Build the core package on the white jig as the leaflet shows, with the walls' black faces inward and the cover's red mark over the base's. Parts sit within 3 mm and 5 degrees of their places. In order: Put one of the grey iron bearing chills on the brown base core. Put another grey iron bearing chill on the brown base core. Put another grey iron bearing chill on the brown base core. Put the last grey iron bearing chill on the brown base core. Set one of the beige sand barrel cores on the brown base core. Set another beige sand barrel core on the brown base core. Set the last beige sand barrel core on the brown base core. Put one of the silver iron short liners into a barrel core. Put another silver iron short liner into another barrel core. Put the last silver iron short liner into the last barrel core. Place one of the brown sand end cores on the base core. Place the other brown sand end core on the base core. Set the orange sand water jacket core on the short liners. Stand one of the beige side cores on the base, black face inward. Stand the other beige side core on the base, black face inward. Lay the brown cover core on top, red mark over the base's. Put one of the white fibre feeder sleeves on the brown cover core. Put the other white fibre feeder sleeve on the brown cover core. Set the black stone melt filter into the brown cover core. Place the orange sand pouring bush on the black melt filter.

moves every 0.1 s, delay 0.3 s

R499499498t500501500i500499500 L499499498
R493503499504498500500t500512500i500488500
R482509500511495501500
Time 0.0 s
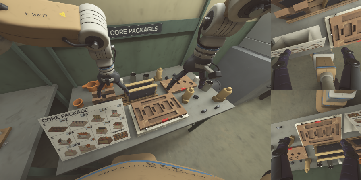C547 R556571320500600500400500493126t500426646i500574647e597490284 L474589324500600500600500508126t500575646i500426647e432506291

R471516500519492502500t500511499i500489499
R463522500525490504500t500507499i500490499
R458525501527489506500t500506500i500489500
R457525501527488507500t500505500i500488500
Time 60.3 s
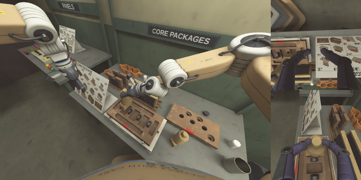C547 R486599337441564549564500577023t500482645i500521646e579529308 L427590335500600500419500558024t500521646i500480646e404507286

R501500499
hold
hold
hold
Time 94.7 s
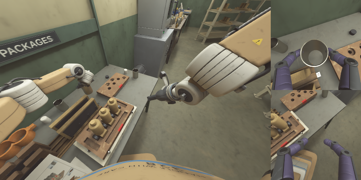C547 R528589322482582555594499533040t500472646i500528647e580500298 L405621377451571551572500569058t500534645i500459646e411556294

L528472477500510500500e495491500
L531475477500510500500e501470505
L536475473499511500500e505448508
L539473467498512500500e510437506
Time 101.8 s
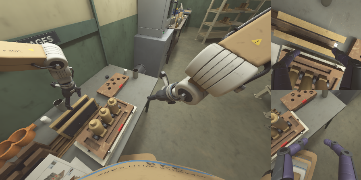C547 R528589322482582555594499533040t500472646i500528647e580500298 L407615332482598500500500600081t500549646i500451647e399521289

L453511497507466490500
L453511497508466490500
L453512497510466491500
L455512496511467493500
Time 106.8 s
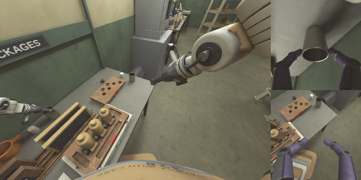C547 R528565322482582555594499533040t500472646i500528647e590488286 L340650336497591542400500494064t500540646i500459647e374558266

Lt500484497i500529494
Lt500473493i500544486
Lt500469490i500547483
L501493498t500467489i500547482
L502487498500502500500
L503474499500505500500
L505463497500509500500t500468490
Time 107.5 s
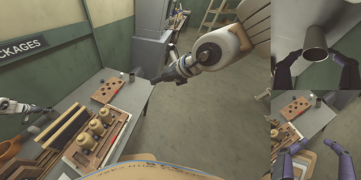C547 R528565322482582555594499533040t500472646i500528647e590488286 L340650336497591542400500494059t500537646i500462647e374558266

L510450496500513500500
L516444494500516500500
L524444492500518499500
L531448491500519499500
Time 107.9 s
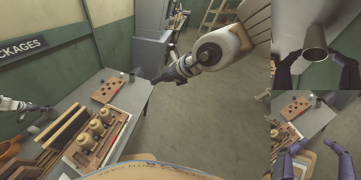C547 R528565322482582555594499533040t500472646i500528647e591488286 L341641335500591542400500500058t500536646i500462646e370552263

L539452489500520500500
L545460488500520500500
L550466486499520499500
L554471485499520499500e498487491
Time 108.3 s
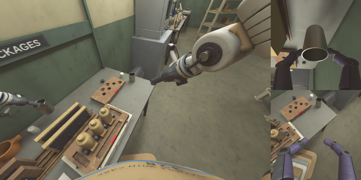C547 R528565322482582555594499533040t500472646i500528647e591488286 L348622333509591542402500521058t500536646i500462646e365539255

Re498498499 L557475485500520499500
L558478485500520499500
L558481485499520499500
L559481484499520499500
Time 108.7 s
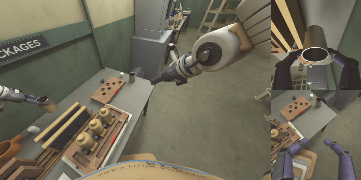C547 R528565322482582555595499533040t500472646i500528647e591488286 L369606327520591537413499550058t500536646i500462646e362533248

L558481485499519499500
L559480485500520499500
L559480484500520499500
L558481484500520499500
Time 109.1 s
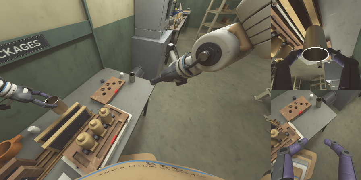C547 R528565322482582555594499533040t500472646i500528647e590487285 L392599321530591530430499572058t500536646i500462646e362531247

L558481485499520499500
L558481485499520499500e516483527
L558481485500519499500e518482527
L558481484500519500500e521482529
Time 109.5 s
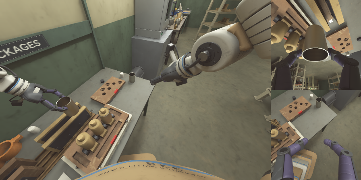C547 R528565322482582555594499533040t500472646i500528647e590487285 L416592315537591521453499588058t500536646i500462646e364527253

L559481484500520500500e526482532
L558481485499519499500e530482532
L555481486499517499500
L551483486500515499500
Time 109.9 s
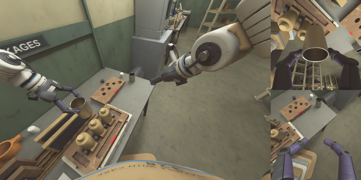C547 R528565322482582555595499533040t500472646i500528647e590487285 L439586308541591510479499598058t500536646i500462646e371520264

R501499498 L540486489500511499500
L527490492500508499500
L513494495
hold
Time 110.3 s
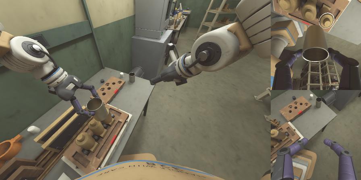C547 R528564322482582555595499533040t500472646i500528647e590487285 L459580303541591500501500600058t500536646i500462646e384512276

hold
hold
hold
L501497499
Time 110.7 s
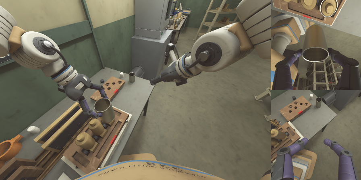C547 R528564322482582555594499533040t500472646i500528647e589487285 L468577300542591496511500599058t500536646i500462646e389511279

R501499499
R501499500 L500497499
hold
hold
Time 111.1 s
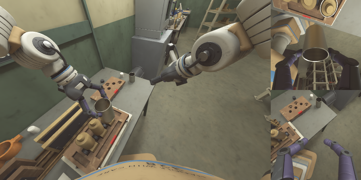C547 R528564322482582555594499533040t500472646i500528647e590487285 L468577300542591496511500599058t500536646i500462646e389511279

L500498499
hold
B501499503
B502498511
B503496524
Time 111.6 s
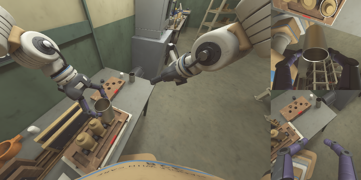C547 R528565322482582555595499533040t500472646i500528647e590487285 L468577300542591496511500599058t500536646i500462646e389511279

B505495536
B507493547
B508491559
B509490567
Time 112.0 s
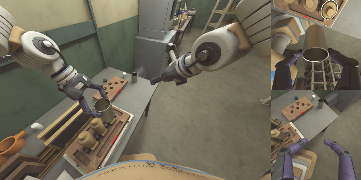C547 R528565322482582555595499533040t500472646i500528647e590487284 L468577301542591496511500599058t500536646i500462646e389511280

B511489573
B512488577
B512488579
B511488579
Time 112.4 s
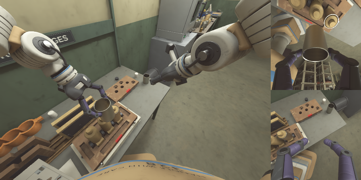C547 R528565322482582555595499533040t500472646i500528647e591487282 L468577301542591496511500599058t500536646i500462646e390511281

B511489577
B511489573
B509490565
B508491556
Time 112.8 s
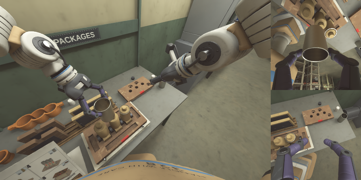C547 R528565322482582555595499533040t500472646i500528647e591487282 L468577300542591496511500599058t500536646i500462646e390511282

B506493545
B505495534
B503497522
hold
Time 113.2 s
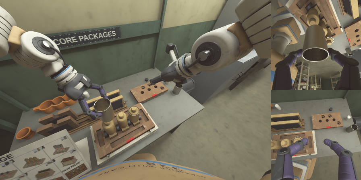C547 R528565322482582555595499533040t500472646i500528647e590487283 L468577300542591496511500599058t500536646i500462646e389511280

hold
hold
hold
hold
